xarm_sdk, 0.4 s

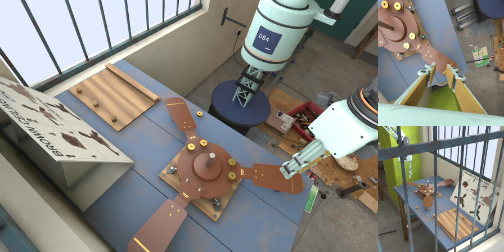R 835 350 147, 1 -1 -100, -86 51 -1, 36. Camera 1219 199 610, -53 -27 -81, -59 80 12
arm.set_servo_cartesian([835.0, 350.5, 146.7, -179.2, 0.1, -121.0])
arm.set_gripper_position(175)

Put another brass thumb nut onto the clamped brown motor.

arm.set_servo_cartesian([786.9, 412.7, 131.8, -179.8, 0.0, -88.6])
